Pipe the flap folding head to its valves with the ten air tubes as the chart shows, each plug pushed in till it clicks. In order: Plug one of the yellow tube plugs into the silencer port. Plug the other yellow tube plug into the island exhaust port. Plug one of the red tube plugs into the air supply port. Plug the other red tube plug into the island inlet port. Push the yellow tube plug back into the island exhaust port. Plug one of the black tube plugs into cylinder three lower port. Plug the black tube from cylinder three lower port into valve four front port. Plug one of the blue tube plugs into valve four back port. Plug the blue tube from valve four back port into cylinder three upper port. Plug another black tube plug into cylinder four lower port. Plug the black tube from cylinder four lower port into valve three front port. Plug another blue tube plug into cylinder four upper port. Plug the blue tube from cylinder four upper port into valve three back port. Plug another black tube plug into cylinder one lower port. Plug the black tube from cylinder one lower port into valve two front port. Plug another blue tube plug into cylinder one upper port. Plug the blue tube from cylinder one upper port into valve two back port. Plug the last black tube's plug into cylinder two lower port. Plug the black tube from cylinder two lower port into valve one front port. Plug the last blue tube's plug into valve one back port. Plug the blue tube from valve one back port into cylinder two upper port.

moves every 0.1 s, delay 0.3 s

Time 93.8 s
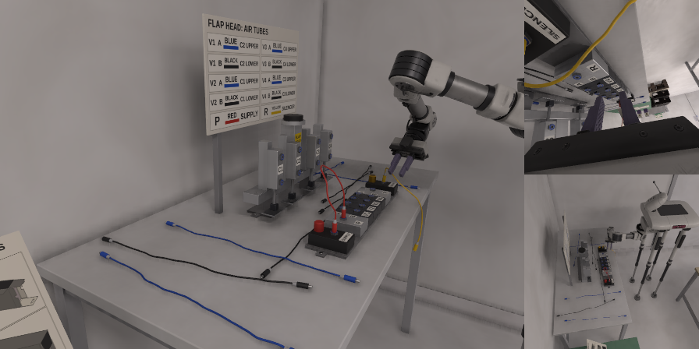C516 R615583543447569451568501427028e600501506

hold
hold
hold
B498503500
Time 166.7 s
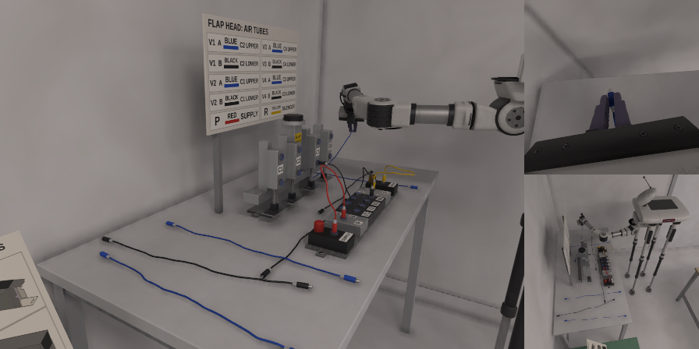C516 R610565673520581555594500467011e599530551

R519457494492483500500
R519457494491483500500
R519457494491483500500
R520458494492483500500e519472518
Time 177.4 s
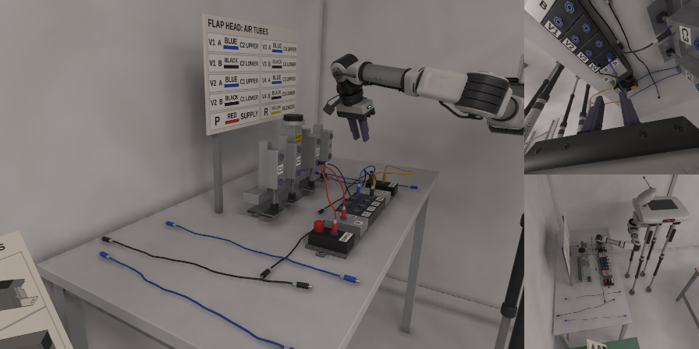C516 R582553540531594517449501586028e621511460

R516501541496514511500
R516500542497514511500
R516500542498514511500e484489532
R516500542498514512500e485489534
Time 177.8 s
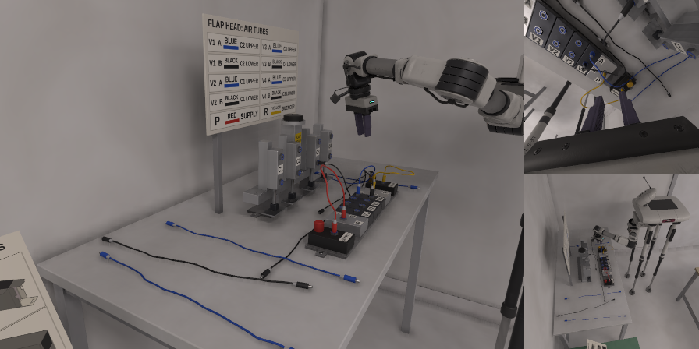C516 R589553557517598504468501595028e614504471

R516500542498514512500e485491536
R516500543499514512500e482503538
R515500543500515511500e484504539
R512502541501514511500e489499537
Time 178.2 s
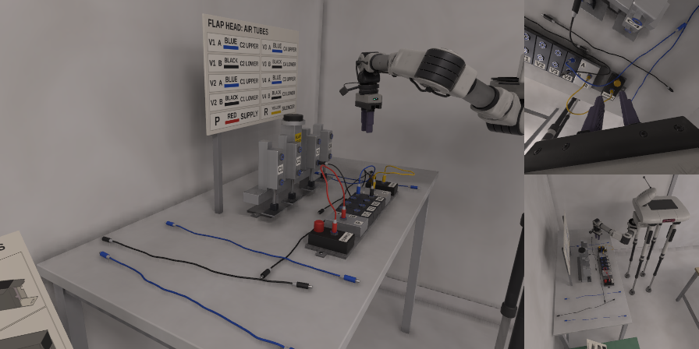C516 R596553576500600499489501599028e607499486

R509504539501514512500
R503507537502514512500e492503531
R498510534503515512500e490515527
R491515530503514511500e491518520
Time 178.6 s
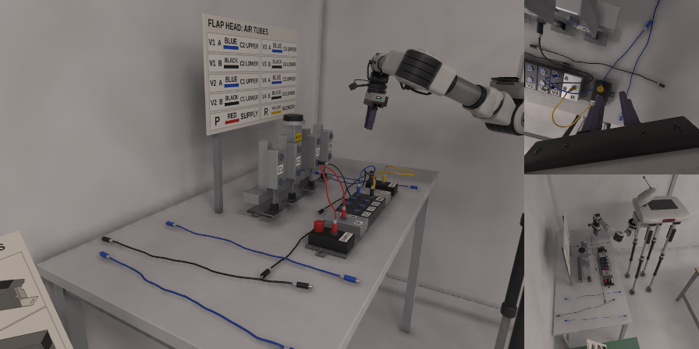C516 R602554594483599501511501599028e602499503

R486517527504514511500e494514514
R480520524504514512500
R475523521505515512500
R470527518506515511500
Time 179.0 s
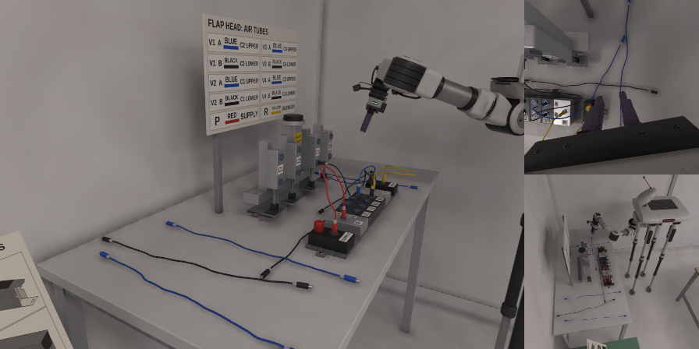C516 R599559606469595509529501596028e599504511

R466529516506514510500
R465530515507514510500
R465529515508514510500
R467529514508514510500
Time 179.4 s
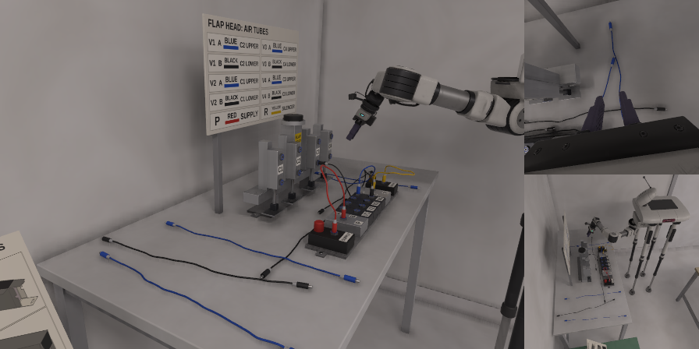C516 R588570615458587523549501587028e597510513

R471529513508513509500
R477531511505509506500
R483532508502504502500
R489528506
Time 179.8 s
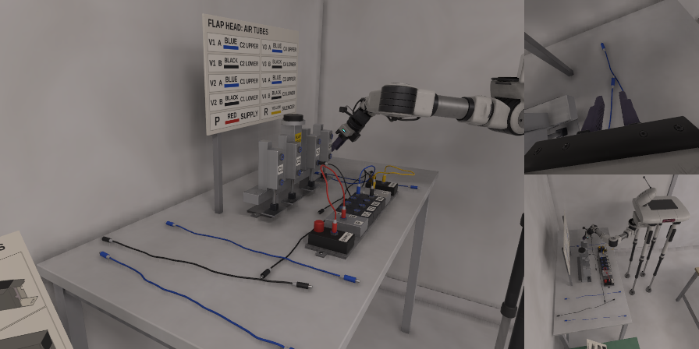C516 R574582622453578541566500575028e595521509

R494521503501500500500
R498511501
R499503500
hold
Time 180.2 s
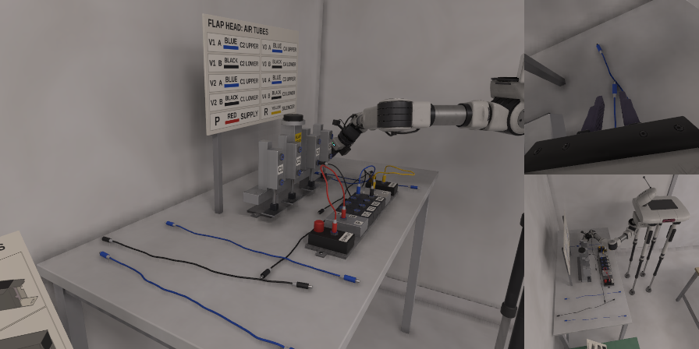C516 R568594626453575547571500571028e594531509

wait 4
R495507507500499500495
R489514514500498500500
R487520517500498500500e499512520
R488521514500498501505e500511519
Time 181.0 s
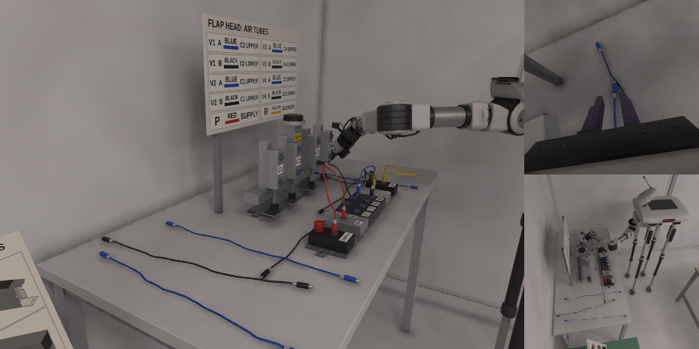C516 R567596626453574547570500571028e594534511

R493517509
R497512503500499500500
R497506499
R496502497
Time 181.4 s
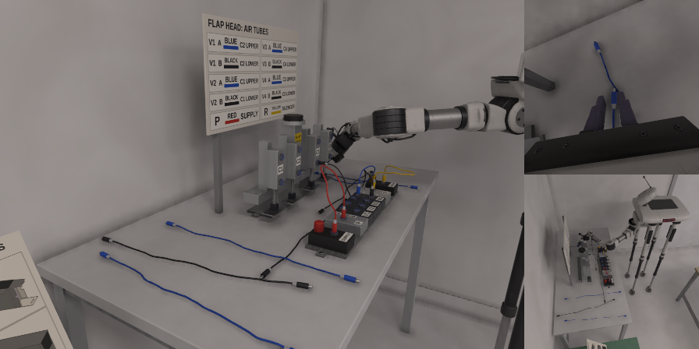C516 R562605633451574546568500573023e594539518

R494500496
R494500496
R496502497
R499505499
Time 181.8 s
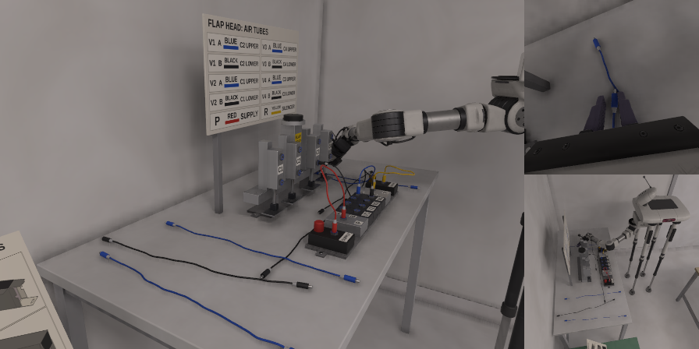C516 R561607632451574545568500574023e594540518

R500506500
R500505500
R500503500
hold
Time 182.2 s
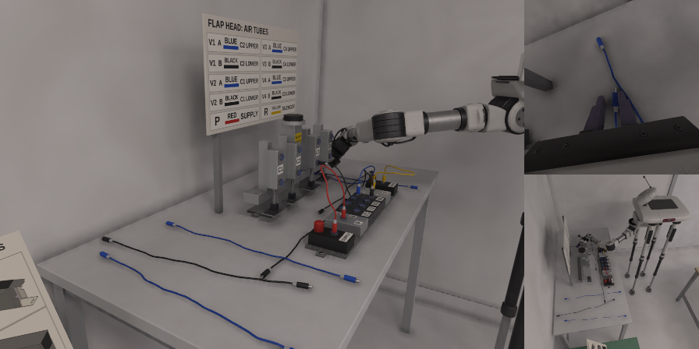C516 R559608631451574545568500574023e594541517

hold
R500501500500500500477
hold
hold
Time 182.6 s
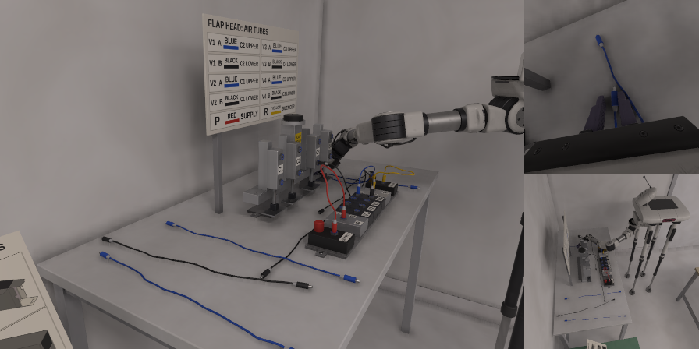C516 R559609631451574545568500574023e594542517

hold
hold
hold
R500496500
R500485500
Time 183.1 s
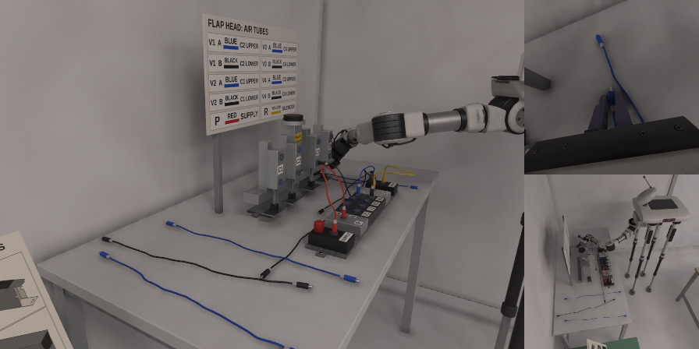C516 R559609631451574545568500574011e594542517

R500470500
R500457500e498470498
R500459500
R500477500
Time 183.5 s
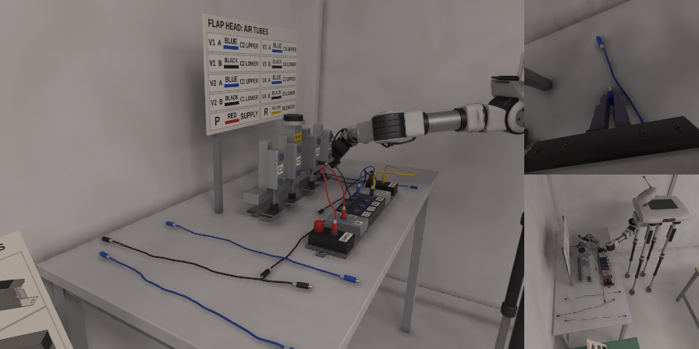C516 R559605631451574545568500574011e594538516

hold
hold
hold
hold
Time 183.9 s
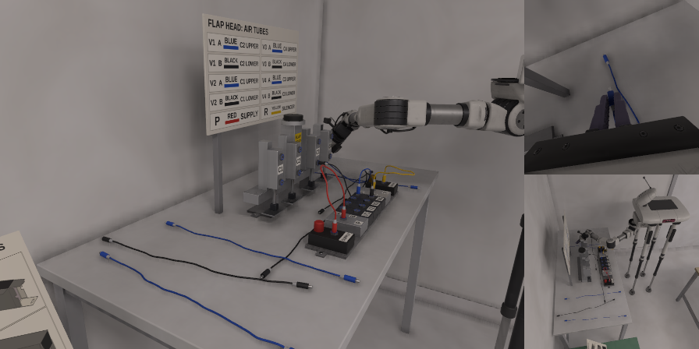C516 R560592631451574545568500574011e594531516

R510493496
R520485491500499500500
R529478485500498500500
R535474482500498500500
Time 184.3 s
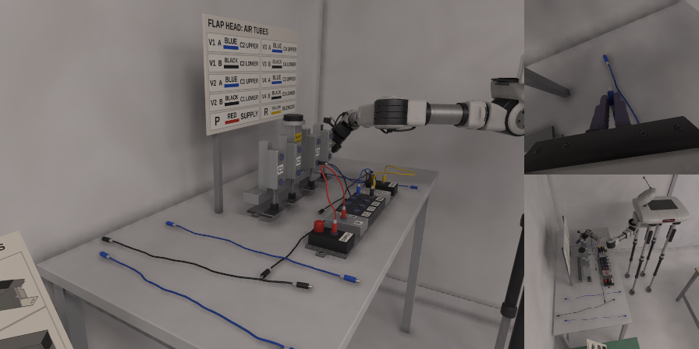C516 R560592631451574545568500574011e594531516

R538473481500498500500
R539473482500498499500e504479488
R538472482499498499500
R538472481499498500500
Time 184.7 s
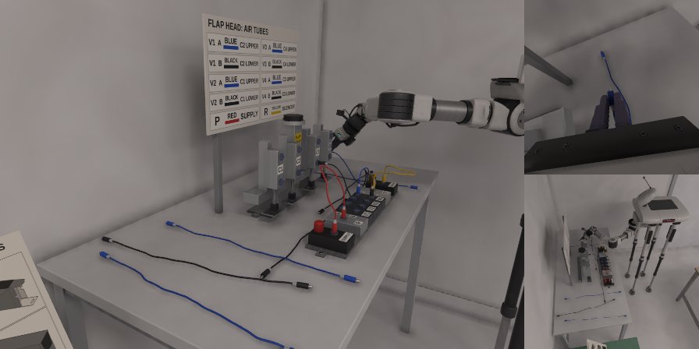C516 R573582624449574545566500575011e595526510

R536472478500497500500
R531473473500497500500
R517475465500497499500
R503479459499497499500
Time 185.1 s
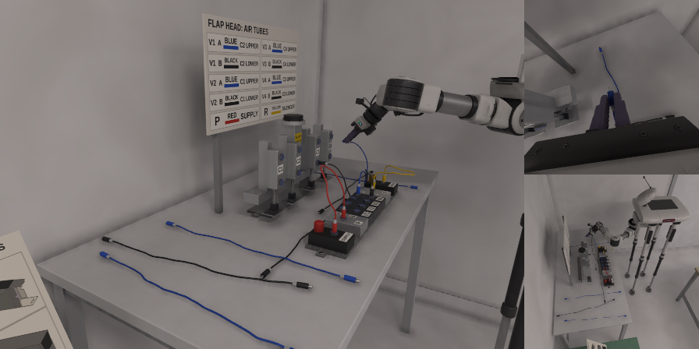C516 R592568615448574543563500577011e597515503

R486486457499497500500
R474493459500497500500e521499451
R467497461e523504453
R464499462500498500500
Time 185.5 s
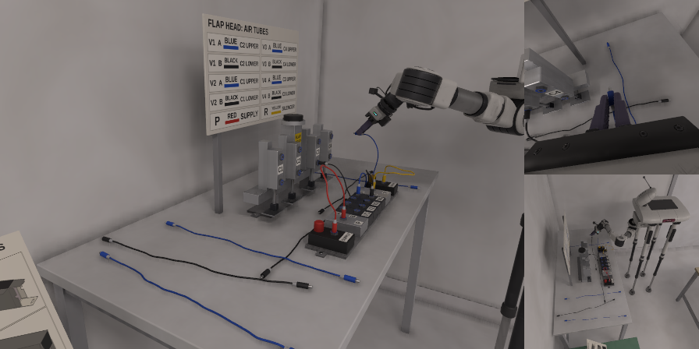C516 R594559598446574540560501580011e603511487

R464500462500497500500
R466500461500497500500
R469500459500497500500
R474500457
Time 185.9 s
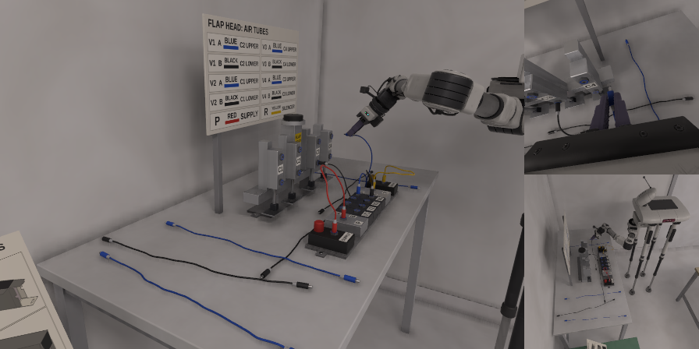C516 R579559582445574538557500582011e613513468

R482500453500498500500
R490501452500498500500e536504468
R492501459500498500500
R490500470
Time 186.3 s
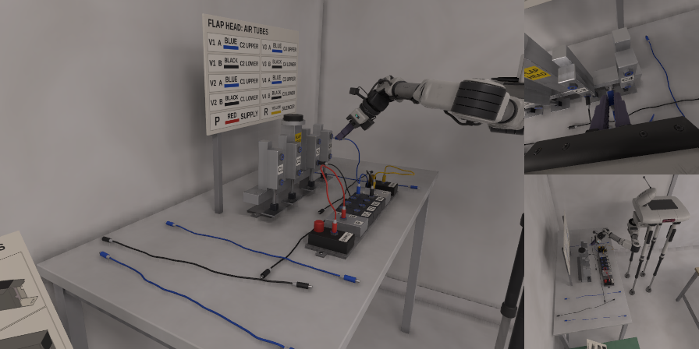C516 R568559563444574537555500584011e625518454

R487501488499499500500
R487501501
R492500505
hold
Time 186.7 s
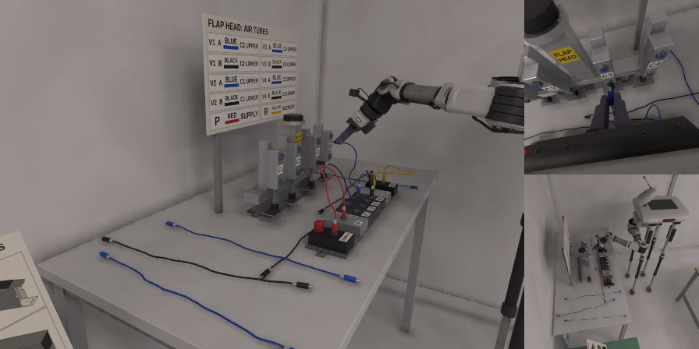C516 R564559550443574535553500585011e634519447

hold
hold
hold
hold
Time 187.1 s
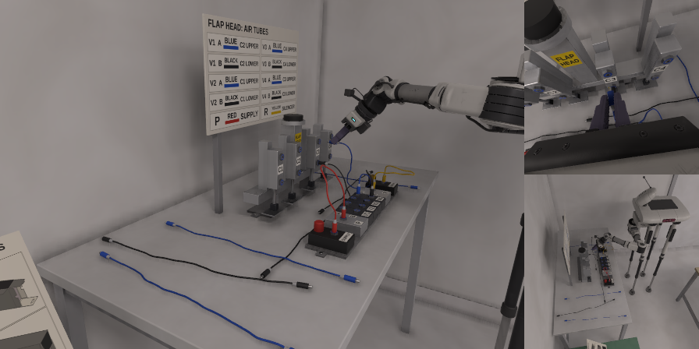C516 R562559551443575535553500585011e632519448

hold
R496501502
R492502505500500499500
R490502507499500498500
R490501507
R492501506
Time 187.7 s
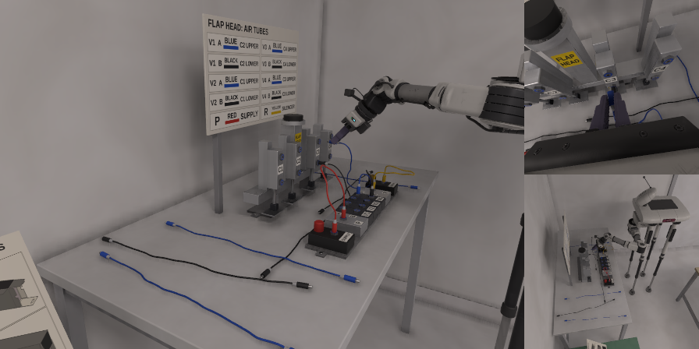C516 R560559552443575535553500585011e631519449

R493500504
R494500503
R495500503
R496501502
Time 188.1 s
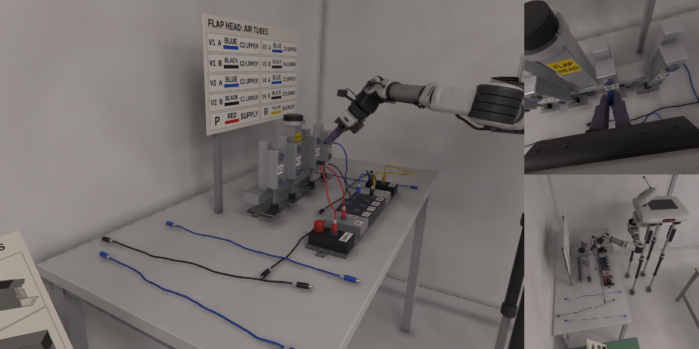C516 R557560555445576534553500585011e627518452

hold
hold
R496501502
R494501503
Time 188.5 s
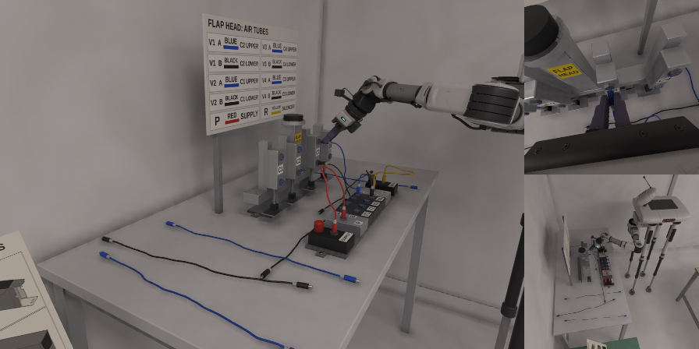C516 R555560555445576534553500585011e626518453

R492501504
R491501505
R492501504
R492500504
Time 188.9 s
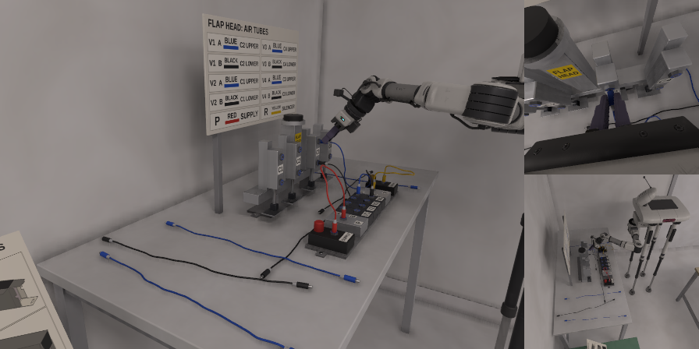C516 R554560556445576534553500585011e625518454

hold
R493500504
R496500502
R498500500
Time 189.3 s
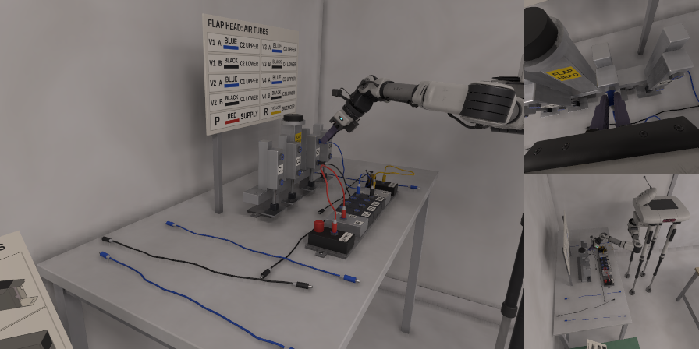C516 R554560556446577533553500585011e624518455

R500500499
R501500499
hold
R501500499
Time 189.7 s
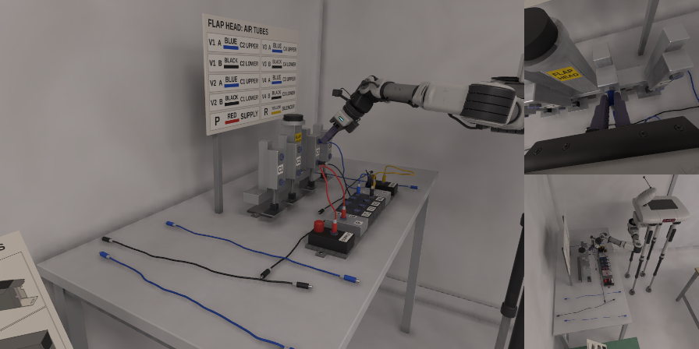C516 R554560556445576534553500585011e625518454

hold
hold
R501500499500500500518
R500500500
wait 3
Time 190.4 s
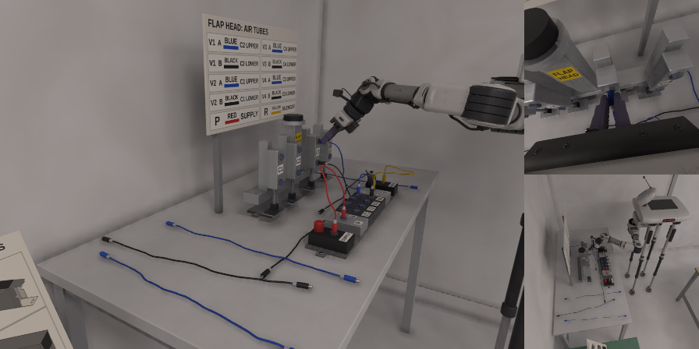C516 R554560556444576535553500585011e625519454

hold
R505494497
R511487493500501500500
R521480490500507500500
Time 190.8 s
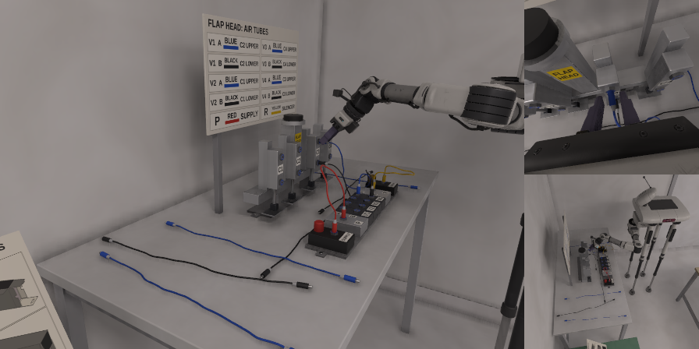C516 R554560556444576534553500585029e625519454

R529479491500515500500
R531489504500519500500
R528503520500519500500
R526513534500519500500
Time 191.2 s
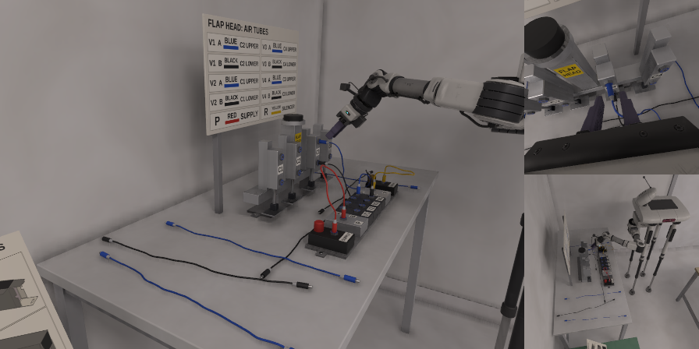C516 R562553553448576540561500579029e633517448

R526517540501519500500
R526518542501519500500
R526517541500518500500
R525515538500518500500
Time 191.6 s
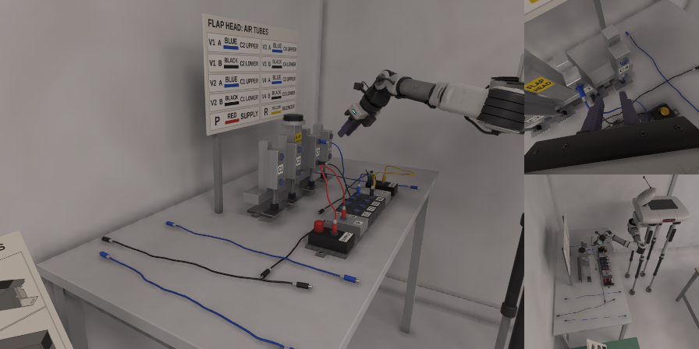C516 R574556565461575553581500558029e629522450

R524514536501519500500
R523513536501519500500
R524514537500519500500
R525514537500519500500
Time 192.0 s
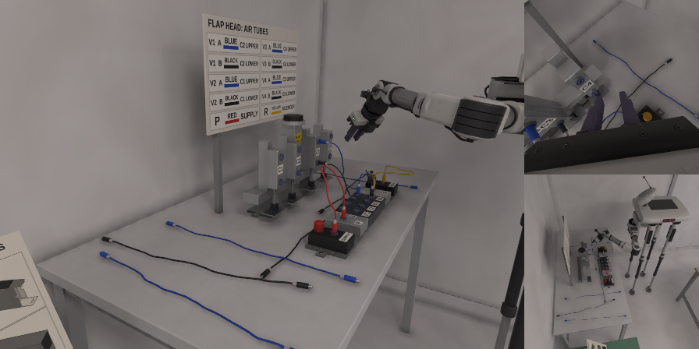C516 R585563582477575562594500534029e620527457

R526515537500519500500
R524514536501519500500
R524515535501519500500
R524516535500519500500
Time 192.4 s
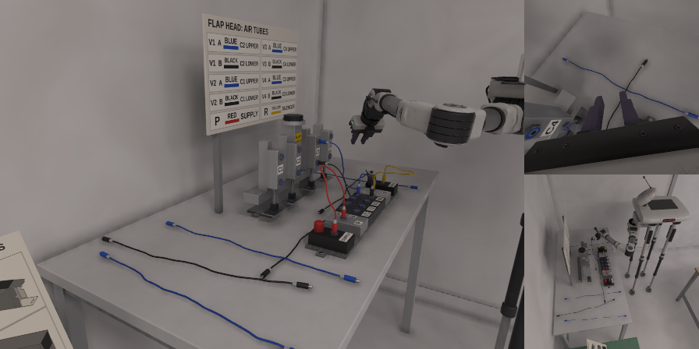C516 R594569596494575566600500509029e612531466

R525518536500518500500
R525521537500518500500
R525523536501519500500
R524524533501519499500
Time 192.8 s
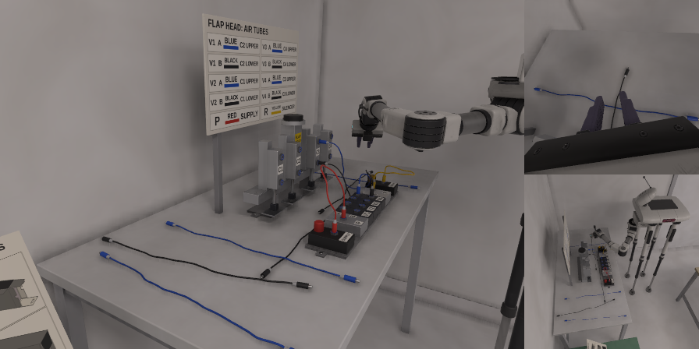C516 R606576613515575565597500477029e601539485

R521525529500517500500
R516528523500511500500
R512530517500505500500
R507526511
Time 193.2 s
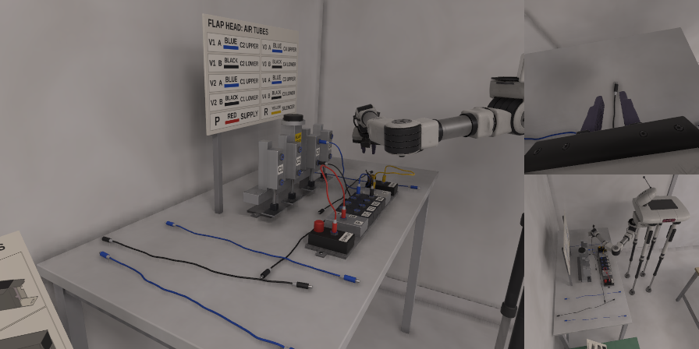C516 R616587628532575558587500452029e597547503

R504521506
R502512502
hold
hold
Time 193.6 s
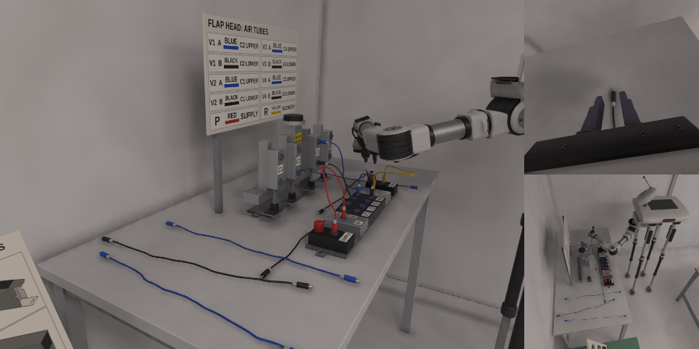C516 R620597633535575557585500447029e597552509

hold
hold
R500500500500501500500
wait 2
R500504503500503500490
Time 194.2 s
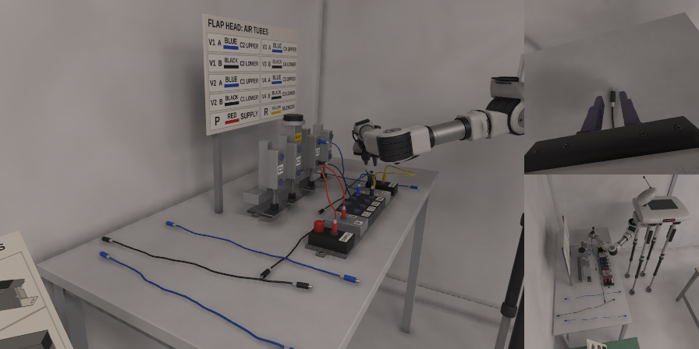C516 R620599633535575557585500448029e597553509

R502508505500507500500
R503511506501511500500
R504513506501512500500
R503515505500509500500
